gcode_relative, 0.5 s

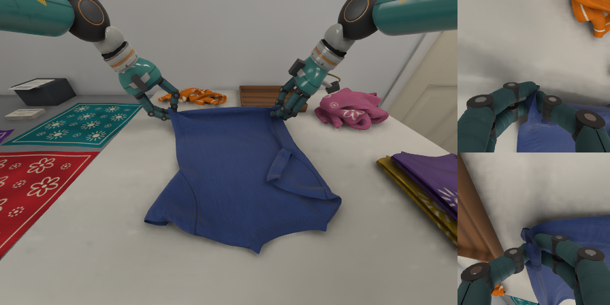R 618 -136 848, 27 39 -88, -96 4 -27, 0, tips 0 -7 143, 12 8 145, -12 10 146. L 621 161 843, 28 -36 -89, 27 -86 44, 0, tips 0 5 142, 12 -5 144, -12 -6 145. Base. Head 0 40. Camera 193 0 1053, 77 0 -64, 0 -100 0

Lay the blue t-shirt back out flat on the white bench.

T1 G91 G1 X5.4 Y1.2 Z-9.0 A-0.6 B0.2 C-0.3 S0.0
T2 G91 G1 X6.0 Y-0.2 Z-8.9 A0.4 B0.2 C-0.1 S0.0
